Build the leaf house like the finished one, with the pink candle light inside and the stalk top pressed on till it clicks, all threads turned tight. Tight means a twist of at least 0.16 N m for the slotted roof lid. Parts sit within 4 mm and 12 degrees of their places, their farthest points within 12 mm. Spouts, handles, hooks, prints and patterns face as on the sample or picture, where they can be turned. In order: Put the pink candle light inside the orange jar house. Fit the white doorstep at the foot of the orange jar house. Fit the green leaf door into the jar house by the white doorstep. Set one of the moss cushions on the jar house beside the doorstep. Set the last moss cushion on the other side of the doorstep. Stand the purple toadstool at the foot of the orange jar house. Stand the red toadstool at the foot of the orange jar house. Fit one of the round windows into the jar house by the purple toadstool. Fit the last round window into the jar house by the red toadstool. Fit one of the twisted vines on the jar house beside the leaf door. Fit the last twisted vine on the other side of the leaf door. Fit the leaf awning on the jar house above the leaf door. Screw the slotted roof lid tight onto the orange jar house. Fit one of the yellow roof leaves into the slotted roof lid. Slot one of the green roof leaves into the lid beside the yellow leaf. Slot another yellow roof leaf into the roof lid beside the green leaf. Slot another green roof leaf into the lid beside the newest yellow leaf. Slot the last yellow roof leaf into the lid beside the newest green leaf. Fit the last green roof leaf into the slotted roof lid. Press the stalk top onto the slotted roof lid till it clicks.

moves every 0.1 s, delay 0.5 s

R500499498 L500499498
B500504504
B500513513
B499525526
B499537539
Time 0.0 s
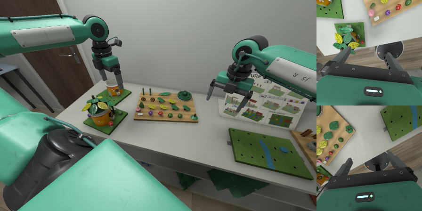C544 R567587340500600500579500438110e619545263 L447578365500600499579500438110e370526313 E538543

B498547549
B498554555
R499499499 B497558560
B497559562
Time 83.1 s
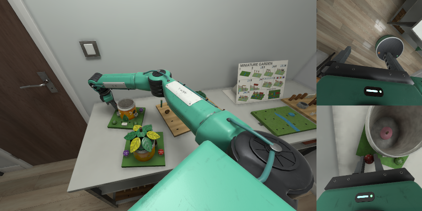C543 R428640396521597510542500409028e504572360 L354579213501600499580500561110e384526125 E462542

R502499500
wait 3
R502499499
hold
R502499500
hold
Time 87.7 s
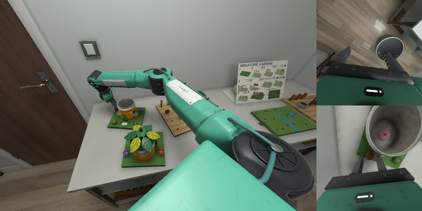C543 R429633396522597510542500409046e505568360 L354579213501600499580500561110e384526125 E462542

R560513496496470503500
R560515496495470503500
R560515495495470502500
R560514495495471502500
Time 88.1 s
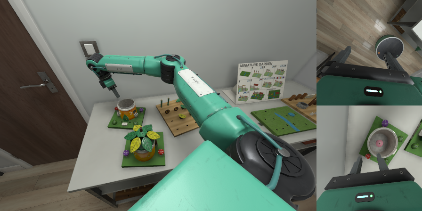C543 R438612396518598512557500418046e519557366 L354579213501600499580500561110e385526125 E462542

R560513495495471501500
R560513495495471500500
R560513494495470500500
R559513495495471500500
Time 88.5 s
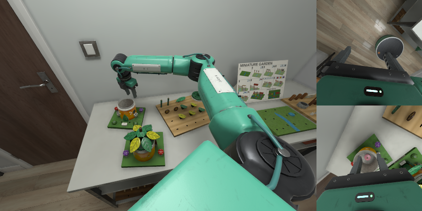C543 R466616394506599513589500455046e558560369 L354579213501600499580500561110e384526125 E462542

R553517495495474500500
R544521496496478499500
R530524497498486499500
R517525498499492499500
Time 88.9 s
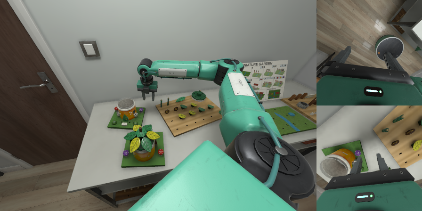C543 R488621392501600508600500492046e578562364 L353579213501600499580500561110e384526125 E462542

R507520498
R502512499e498498502
R500505500e497497502
R500500500e499499501
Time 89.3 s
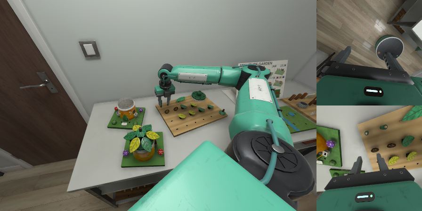C543 R511629390499600501595501531046e598565355 L353579213501600499580500561110e383526125 E462542

Re500501500
hold
hold
hold
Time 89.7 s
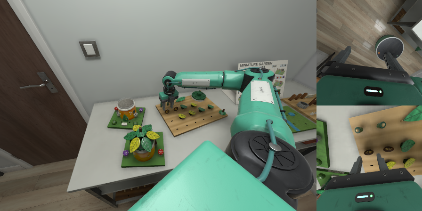C543 R516637390499600500592500538046e600565353 L353578213501600499580500561110e383526125 E462542

hold
R500500499
R499500499
hold
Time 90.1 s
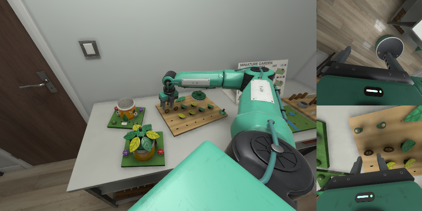C543 R515637390499600500593500538046e600565353 L353578213501600499580500561110e384526125 E462542

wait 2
R501504499
R501510499
R501516499
R500517500
R500514500
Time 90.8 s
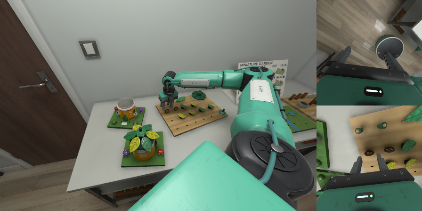C543 R515638390500600500593500538046e600565354 L353578213501600499580500561110e384526125 E462542

R501509499
hold
hold
R500499499500500500478
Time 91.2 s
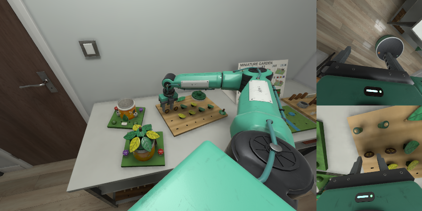C543 R515643390500600500593500538046e599567354 L353578213501600499580500561110e383526125 E462542

hold
hold
hold
hold
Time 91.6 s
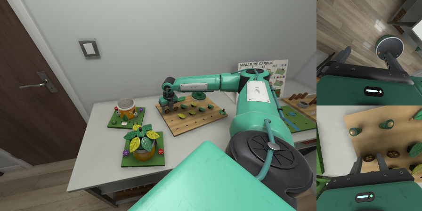C543 R515646390499600500593500538046e599568354 L353578213501600499580500561110e384526125 E462542

hold
R501494499
R499488499
R489483498500496500500
R475480495500490500500
R459480492500483500500
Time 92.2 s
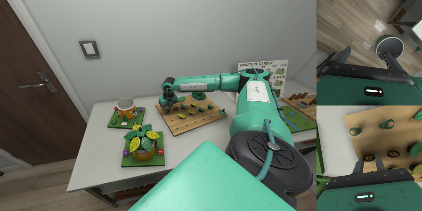C543 R515646390500600500593500538034e599568354 L353578213501600499580500561110e383526125 E462542

R448483490500479500500e457496521
R442485490500477500500e451496521
R441487489500476500500e448495519
R444489489500477501500e449498515
